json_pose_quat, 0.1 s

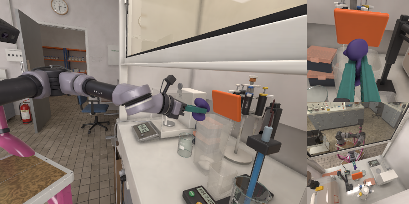R 624 486 263, 69 70 -18, 71 -71 0, 7. Camera 656 -26 404, -39 89 -24, 91 42 6
{"arm": {"position": [0.624, 0.486, 0.263], "rotation": [0.245, -0.711, -0.294, -0.589], "gripper": 0.007}}

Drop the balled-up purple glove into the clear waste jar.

{"arm": {"position": [0.653, 0.515, 0.268], "rotation": [0.247, -0.702, -0.287, -0.603]}}
